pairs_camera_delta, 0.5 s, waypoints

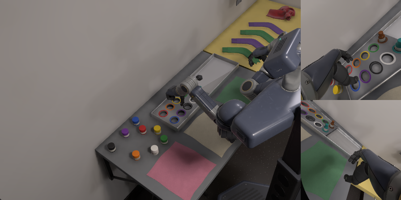R 598 -193 1797, 10 68 72, -78 -39 48, 46, tips 15 16 124, 24 77 125, 7 77 125, -10 40 66, -22 39 59. L 146 3 1767, 11 68 73, 64 51 -57, 57, tips 15 -11 124, 24 -83 126, 7 -83 125, -10 -40 66, -22 -39 60. Base. Camera 2207, -11 -68 -72

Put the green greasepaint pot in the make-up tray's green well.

R: position x=+0 y=+0 z=+0 rotation rx=+0.1 ry=+0.1 rz=-0.1 grip=+1 thumb thumb_x=+0 thumb_y=-1 thumb_z=+0 index index_x=+0 index_y=+0 index_z=+0 ring ring_x=+0 ring_y=+0 ring_z=+0 little little_x=+0 little_y=+0 little_z=-1 | L: position x=-79 y=+159 z=-104 rotation rx=-0.9 ry=-6.1 rz=-6.6 grip=+1 thumb thumb_x=+0 thumb_y=+0 thumb_z=+0 index index_x=+0 index_y=+0 index_z=+0 middle middle_x=+0 middle_y=+0 middle_z=+0 ring ring_x=+0 ring_y=+0 ring_z=+0 little little_x=+0 little_y=+0 little_z=+0 | base forward=+0 left=+0 turn_left=+0.0
